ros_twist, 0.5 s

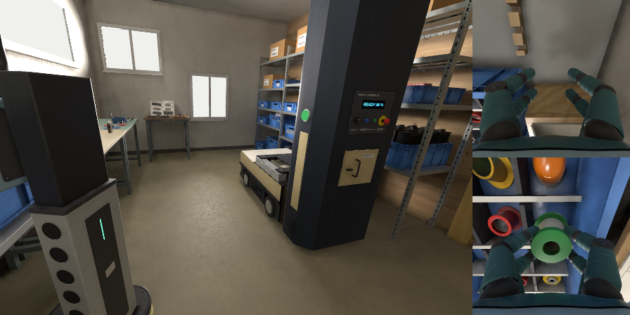R 404 125 938, 0 0 -100, 92 39 0, 34, tips 19 -24 130, 19 26 130, -19 25 131, -19 -25 130. L 476 384 950, 0 0 -100, 92 39 0, 47, tips 19 32 131, 19 -32 131, -19 -31 131, -19 32 130. Base. Camera -649 528 1220, 7 -95 -30, -100 -8 3

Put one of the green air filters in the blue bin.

right_twist: {linear: {x: -0.002, y: -0.002, z: -0.128}, angular: {x: 0.00, y: 0.00, z: 0.00}}
right_gripper: {position: 0.018}
right_thumb: {thumb_x: 0.000, thumb_y: 0.000, thumb_z: 0.000}
right_index: {index_x: 0.000, index_y: 0.000, index_z: 0.000}
right_middle: {middle_x: 0.000, middle_y: -0.002, middle_z: 0.000}
right_ring: {ring_x: 0.000, ring_y: 0.000, ring_z: 0.000}
left_twist: {linear: {x: 0.000, y: 0.000, z: 0.000}, angular: {x: 0.00, y: 0.00, z: 0.00}}
left_gripper: {position: 0.047}
left_thumb: {thumb_x: 0.000, thumb_y: 0.000, thumb_z: 0.000}
left_index: {index_x: 0.000, index_y: 0.000, index_z: 0.000}
left_middle: {middle_x: 0.000, middle_y: 0.000, middle_z: 0.000}
left_ring: {ring_x: 0.000, ring_y: 0.000, ring_z: 0.000}
cmd_vel: {linear: {x: 0.000, y: 0.000}, angular: {z: 0.000}}
